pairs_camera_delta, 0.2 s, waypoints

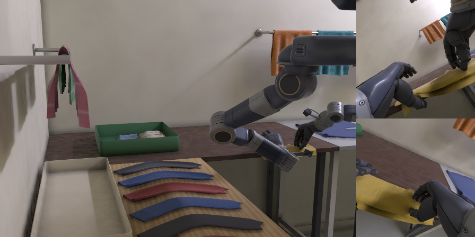R 539 119 1762, -31 91 28, -17 -34 92, 24, tips 15 27 124, 21 66 126, 4 67 125, -12 67 122, -28 68 110. L 407 123 1717, 0 34 94, 14 93 -34, 80, tips 15 2 125, 21 -94 125, 4 -94 125, -13 -95 122, -28 -97 106. Base. Camera 468, 0 -98 -19

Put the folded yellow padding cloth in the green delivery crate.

R: position x=+0 y=+0 z=+0 rotation rx=-0.1 ry=+0.0 rz=+0.0 thumb thumb_x=+0 thumb_y=+0 thumb_z=+0 index index_x=+0 index_y=-1 index_z=-1 middle middle_x=+0 middle_y=+0 middle_z=+0 ring ring_x=+0 ring_y=+0 ring_z=+0 little little_x=+0 little_y=-1 little_z=+0 | L: position x=+1 y=-4 z=-5 grip=-15 thumb thumb_x=+0 thumb_y=-8 thumb_z=-1 index index_x=+0 index_y=+8 index_z=+0 middle middle_x=+0 middle_y=+6 middle_z=+0 ring ring_x=+0 ring_y=+8 ring_z=+0 little little_x=+0 little_y=+8 little_z=+3 | base forward=+0 left=+0 turn_left=+0.0
